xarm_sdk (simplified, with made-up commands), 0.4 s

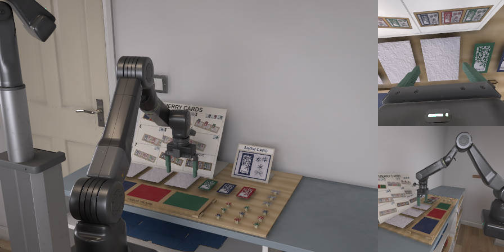R 653 58 56, -1 0 -100, 2 -100 0, 109. Base. Camera -761 -711 756, 85 44 -30, 46 -89 -2
arm.set_servo_cartesian([653.3, 58.4, 56.4, 179.9, 0.3, 0.9])
arm.set_gripper_position(843)
base.move(0.0, 0.0, 0.0)

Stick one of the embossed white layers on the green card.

arm.set_servo_cartesian([653.4, 57.1, 52.8, 179.9, 0.0, 0.7])
base.move(0.0, 0.2, 0.0)
